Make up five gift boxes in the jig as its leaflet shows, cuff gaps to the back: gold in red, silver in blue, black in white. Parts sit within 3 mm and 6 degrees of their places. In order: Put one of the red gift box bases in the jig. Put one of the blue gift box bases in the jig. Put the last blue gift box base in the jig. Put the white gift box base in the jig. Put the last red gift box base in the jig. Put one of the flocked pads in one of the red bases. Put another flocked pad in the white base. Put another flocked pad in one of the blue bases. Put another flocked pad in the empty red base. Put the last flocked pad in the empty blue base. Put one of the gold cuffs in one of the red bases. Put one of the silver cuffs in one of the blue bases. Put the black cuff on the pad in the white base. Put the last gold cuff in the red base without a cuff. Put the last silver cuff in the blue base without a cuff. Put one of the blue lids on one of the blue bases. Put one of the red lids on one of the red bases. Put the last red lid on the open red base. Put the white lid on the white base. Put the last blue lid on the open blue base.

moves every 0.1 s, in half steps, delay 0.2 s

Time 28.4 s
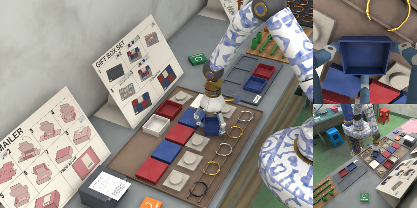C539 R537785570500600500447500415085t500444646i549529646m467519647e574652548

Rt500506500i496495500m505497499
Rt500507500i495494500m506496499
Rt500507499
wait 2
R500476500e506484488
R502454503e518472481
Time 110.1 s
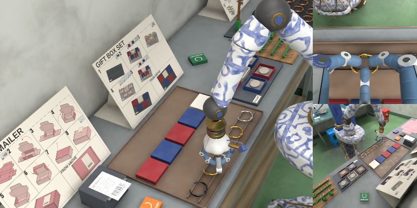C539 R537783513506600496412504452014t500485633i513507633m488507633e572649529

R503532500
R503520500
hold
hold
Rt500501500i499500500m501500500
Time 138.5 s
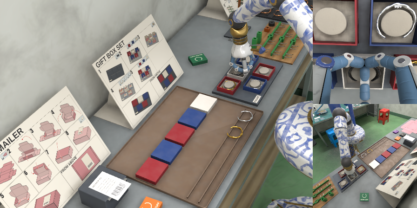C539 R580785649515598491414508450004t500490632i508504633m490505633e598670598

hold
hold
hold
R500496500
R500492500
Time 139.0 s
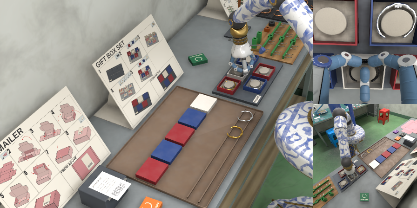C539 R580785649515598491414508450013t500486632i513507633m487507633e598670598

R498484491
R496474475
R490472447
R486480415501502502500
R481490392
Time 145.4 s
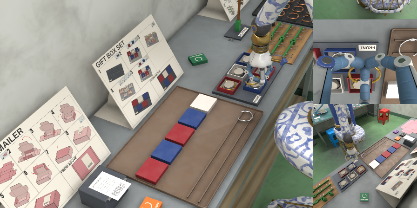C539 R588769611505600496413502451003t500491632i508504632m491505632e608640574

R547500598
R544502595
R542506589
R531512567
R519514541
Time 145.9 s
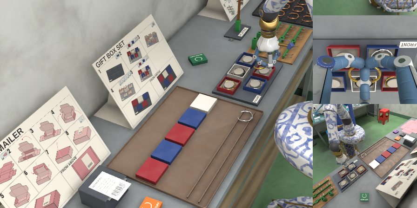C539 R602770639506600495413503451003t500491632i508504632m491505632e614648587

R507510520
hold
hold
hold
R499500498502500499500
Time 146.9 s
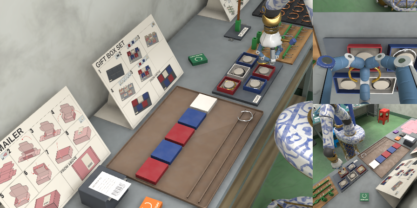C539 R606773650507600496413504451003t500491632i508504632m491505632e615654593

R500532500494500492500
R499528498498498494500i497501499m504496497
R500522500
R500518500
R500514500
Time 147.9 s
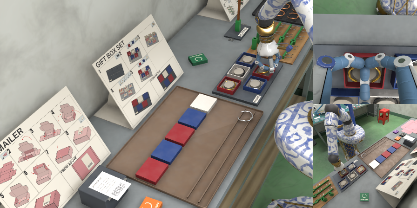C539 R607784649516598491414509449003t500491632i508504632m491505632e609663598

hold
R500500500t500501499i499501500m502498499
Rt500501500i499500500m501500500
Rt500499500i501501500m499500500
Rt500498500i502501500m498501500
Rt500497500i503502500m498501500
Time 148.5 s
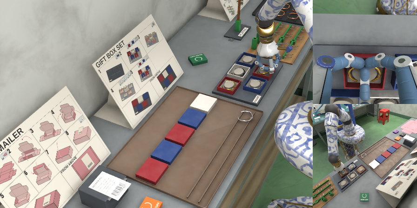C539 R607784649516598491414509449003t500491632i508504632m490505632e609664599

Rt500496500i503502500m497502500
Ri503502500m499501500
Rt500498500m499501500
R500498500i502501500
R500494500
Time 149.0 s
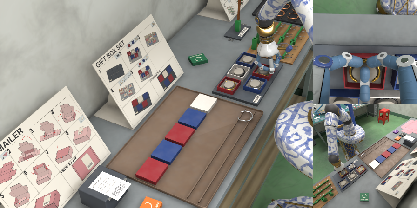C539 R607784649516598491414509449010t500487632i511506632m488507632e609664599

R496486491
R489476473
R476474445500502503500
R461480412501502504500
R451490389501502504500
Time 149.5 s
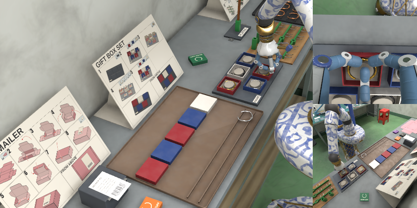C539 R607783648516598491414509449013t500486632i513507632m487507632e608661596

R448496379502502503500
R447500377502502506500
R446500376502502506500
R444500377502502506500
R444500377502502506500
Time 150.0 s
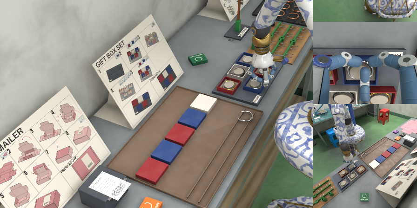C539 R594779619512599494413507451013t500486632i513507632m487507632e604648582

R447506380500502507500
R450514385499502506500
R460526407500502503500
R474536442
R487532472498500501500
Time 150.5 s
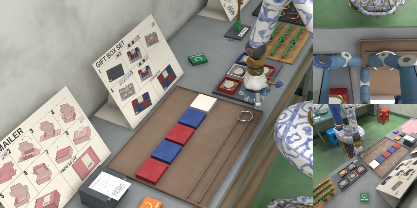C539 R580780587507600497412504453013t500486632i513507632m487507632e596642567

R496516491
hold
hold
hold
R498508501
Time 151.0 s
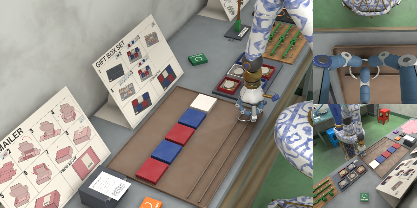C539 R576786579506600496412504453013t500486632i513507632m487507632e589645566

R498516501500498500500
R498518501
R498516501
R500510500
Rt500499501
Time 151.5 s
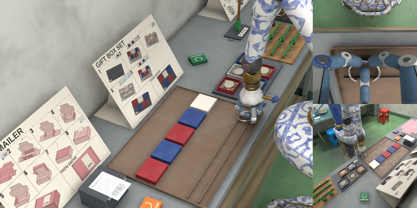C539 R576789579506600496412503452013t500486632i513507632m487507632e588647567

Rt500499501
hold
Rt500502500i498499500m502499500
Rt500505500i496498500m504498500
Ri496498500
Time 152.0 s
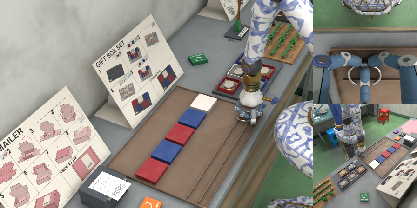C539 R576790579506600496412503452014t500485633i513507632m487507632e587648568

Rt500505500i496498500m504498500
Rt500499500i496498500m499500500
Rt500501499i498499499m502499499
Rt500503497i496498496m504497496
Rt500504497i496499496m505497496
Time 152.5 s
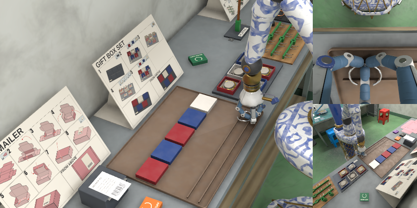C539 R576790579506600496412503452006t500489633i509505633m490506633e587648568

Rt500505497i495499496m505497496
R498496501i495499497
R498490501t500505497m506497497
R500478500i494499496m506496496
R502466499t500502499i496500498m504497498
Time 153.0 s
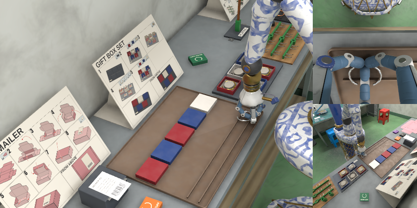C539 R576790579506600496412503452004t500490632i509504632m491506632e587648568

R502452499e529466465
R501442502e535460461
R505436519
R508436544
R512454576
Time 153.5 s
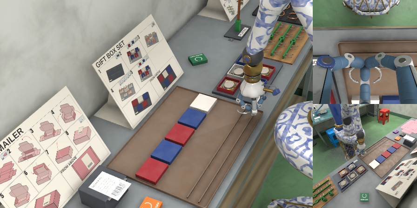C539 R576778580506600496412503452004t500491632i509504632m491506632e593640561

R518474599i495501497
R521490614
R521496617m504496497
R523500616
R523500616
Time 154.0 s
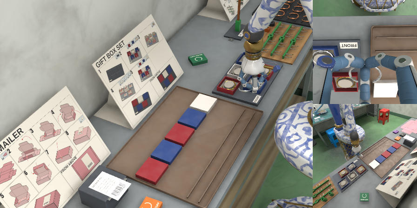C539 R580769603506600496412503452004t500491632i509504632m491506632e602638566

R521500617502498499500
R520500615
R520500615i496501498
R521498614
R520498615
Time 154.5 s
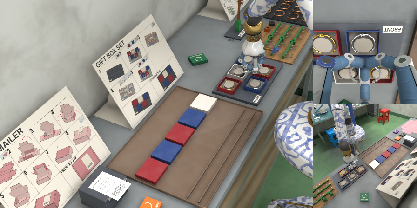C539 R586769634507600495413503451004t500490632i508504632m491505632e604647582

R520500615
R519504614503498500500
R517508605
R512514579
R507516550
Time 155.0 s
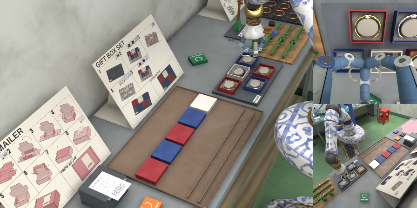C539 R591769661506600495413503451004t500491632i508504632m491505632e607663598

R503512523
Rm505496497
hold
hold
hold
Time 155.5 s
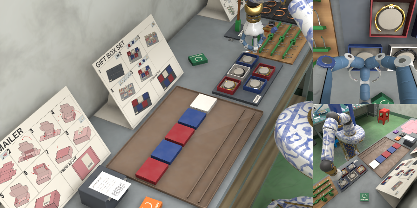C539 R593772673506600496413503451004t500491632i508504632m491505632e609674605

R492500506514500522500e521468491
R484502509525500543500
R492504503528500547500
R500508500523500540500
R500512500514500525500
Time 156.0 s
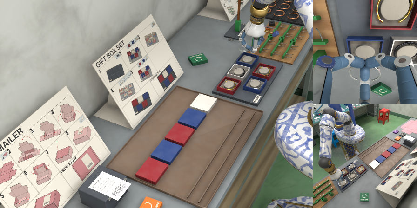C539 R590773675487599508413493451004t500491632i508504632m491505632e613669603

R502514499m506496496
R499518498
R500518500
R501516502m505497496
R502514499
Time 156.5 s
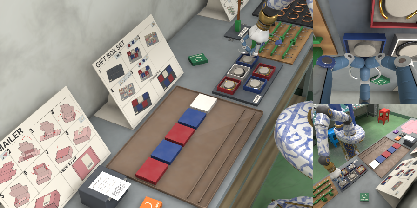C539 R590776675473595516415485450004t500491632i508504632m491505632e624665603

R505514496499500498500
R509514496498500494500m506496496
R508512497491500484500
R505510496485500474500
R503508498483500470500
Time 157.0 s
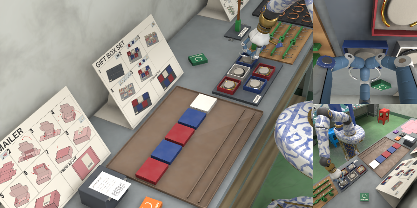C539 R591780674476596514415486450004t500491632i508505632m491505632e624668604

R502506499484502472500t500503498i495500497m507496495
R502506499485502474500i494500497
R500508500486500475500t500504498i494499496m508495495
R500508500489500478500t500503498i495500497m507496495
R502506499491500482500t500502499m506496496
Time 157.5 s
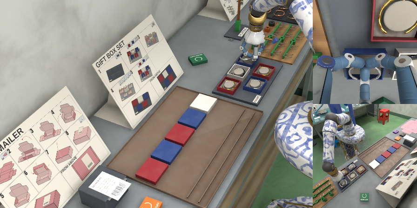C539 R593783673500600500413500451004t500491632i508505632m491505632e611676606

R502506499491500484500i496501498
R500504500492500486500
hold
hold
hold
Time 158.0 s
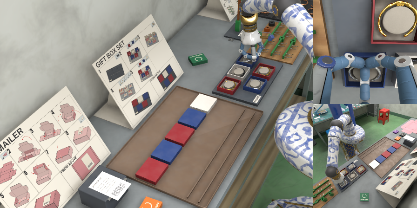C539 R593784673514599491413508451004t500491632i508505632m491505632e604686607

R500500500
hold
R502500499500498500500
R503500498
hold
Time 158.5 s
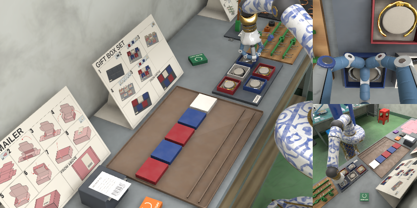C539 R593785673514599491413508451004t500491632i508505632m491505632e604686607

hold
hold
Rt500501499i498500499m503498498
Rt500499500i499500500m501500500
Ri501501500m499500500
Rt500498500i502501500m498501500
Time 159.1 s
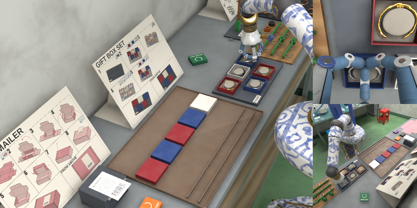C539 R594785673515599492414508450004t500491632i508505632m491505632e604686607

Rt500497500i503502500m497501500
Rt500497500i503502500m497502500
Rt500497500i503502500
hold
Rt500498500
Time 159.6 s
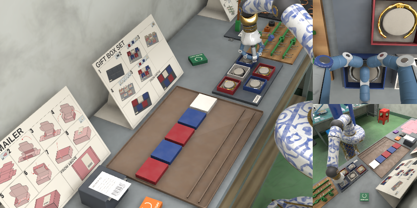C539 R594785673515599491414508450010t500488632i511506633m488507632e604686607

Rt500499500
R502496499
R502492499
R494482492
R480472477
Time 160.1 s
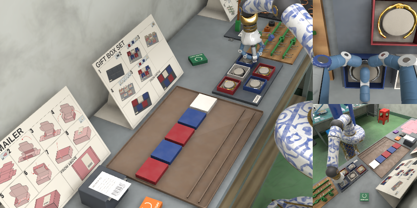C539 R594784673515599492414508450014t500485632i513507633m487508632e604686607

R460472450500504500500
R436480423500508500500
R421490402501514502500
R415496394501520502500e448446441
R415498394502524503500
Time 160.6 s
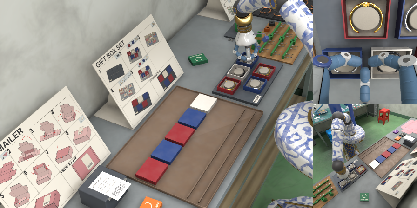C539 R583779660514599492412509454014t500485632i513507633m487508632e600675601

R413500395504528502500
R413500395504530502500
R415500394502530503500
R415498394502532503500
R415498394504534505500
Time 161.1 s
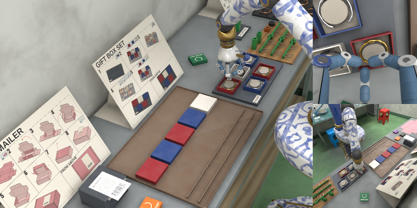C539 R561779632511599493403509476014t500485632i513508633m487508632e587663585

R413500395504534505500
R413500395504534505500
R413500395505534504500e456496425
R413498395505534504500e458500421
R413498395504532502500e460504425
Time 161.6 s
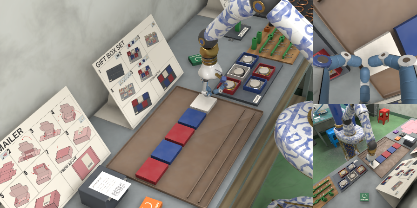C539 R538778604505600495400506507014t500485632i513508633m487508632e576658568

R414498397504532505500e464508427
R415500394504530505500
R415500394504528505500
R413500395502526503500
R413500395502522503500
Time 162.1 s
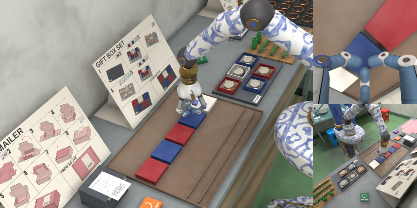C539 R515778577502600498407503536014t500485632i513508633m487508632e566659548

R413500395502518503500
R415502398502512503500
R429506413501506502500
R449510436
R469510463
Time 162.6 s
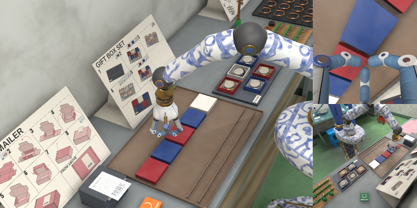C539 R495779552501600500414500550014t500485632i513508633m487508632e558668530

hold
hold
hold
hold
Rt500476508i503502505m497501505
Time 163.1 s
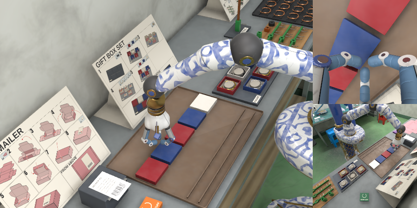C539 R487780543500600500414500551014t500485632i513508633m487508632e555674526

Rt500466513i517510508m483510508
Rt500464510i518510507m483510507
Rt500469505i519510506m482511506
Rt500477502i514508505m487508505
Ri510506504m490506504
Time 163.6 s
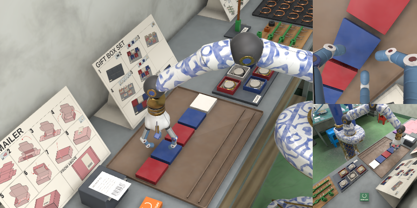C539 R487780543500600500414500551060t500449645i527516640m473516640e555674526

Rt500491500i508505503m492505503
Ri506504503m493504503
Rt500496500i504502502
Rt500497500
hold
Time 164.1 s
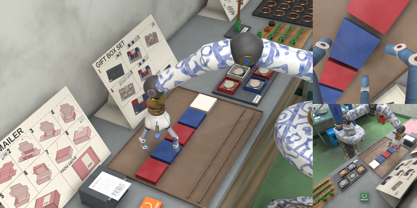C539 R487780543500600500414500551098t500428647i543525647m457525646e555674526

hold
R502514499t500498500
R504528499
R504536499t500498500
R503534500t500498500
R500520500
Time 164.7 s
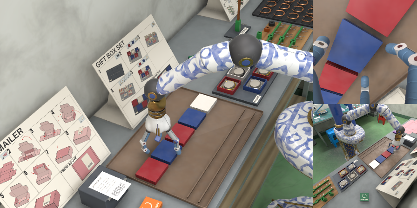C539 R488784543500600500414500551103t500424647i544525647m456526647e555676526

R502508499
hold
hold
Rt500503500i495497500m505497500
hold
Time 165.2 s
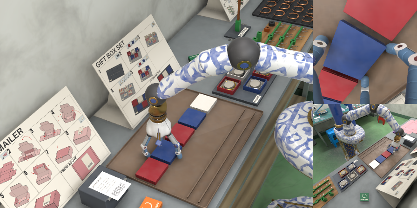C539 R488788542500600500414500551104t500422646i544525647m456526647e554678526

Rt500503500i495497500m505497500
Rt500504500i495497499m505497499
Rt500504501m504497500
Rt500504500i496498500m504498500
Rt500504500m503498500
